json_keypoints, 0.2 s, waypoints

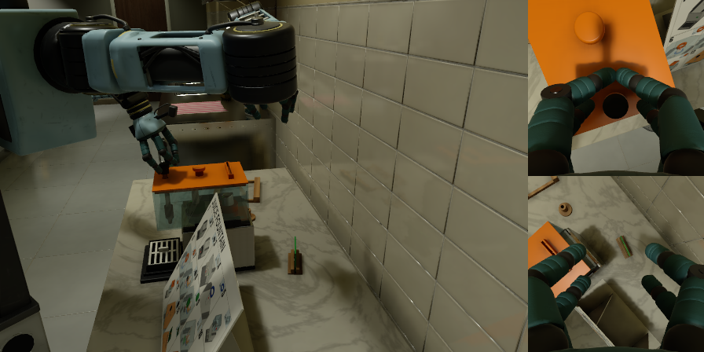R 471 -270 1210, 46 9 -88, 18 -98 0, 55, tips 19 -36 131, 19 35 131, -19 36 131, -19 -35 131. L 339 -26 1068, 21 -35 -91, -86 -51 0, 0, tips 18 7 131, 19 -8 130, -19 -31 132, -19 31 132. Base. Camera -260 -845 1423, 71 59 -38, 63 -77 -1
{"right": {"points": [415.7, -280.7, 1315.9, 464.8, -233.7, 1210.1, 477.8, -307.3, 1209.9], "thumb": [18.6, -35.6, 131.2], "index": [18.6, 35.4, 130.9], "middle": [-18.6, 35.6, 131.0], "ring": [-18.6, -35.4, 131.3]}, "left": {"points": [313.5, 15.7, 1177.1, 330.2, -31.6, 1067.6, 347.4, -21.4, 1067.6], "thumb": [18.4, 6.9, 130.6], "index": [18.6, -7.7, 130.4], "middle": [-18.6, -30.7, 131.6], "ring": [-18.6, 30.6, 131.6]}, "base": [0.0, 0.0, 0.000]}

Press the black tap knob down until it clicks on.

{"right": {"points": [415.7, -280.6, 1315.8, 464.8, -233.8, 1210.1, 477.8, -307.0, 1209.9], "thumb": [18.6, -35.9, 131.2], "index": [18.6, 35.6, 130.8], "middle": [-18.6, 35.2, 131.0], "ring": [-18.6, -35.2, 131.3]}, "left": {"points": [313.0, 17.9, 1181.6, 329.7, -29.4, 1072.1, 346.9, -19.2, 1072.2], "thumb": [18.4, 7.2, 130.8], "index": [18.6, -6.2, 130.0], "middle": [-18.6, -30.3, 131.6], "ring": [-18.6, 30.5, 131.3]}, "base": [0.1, 0.2, 0.000]}
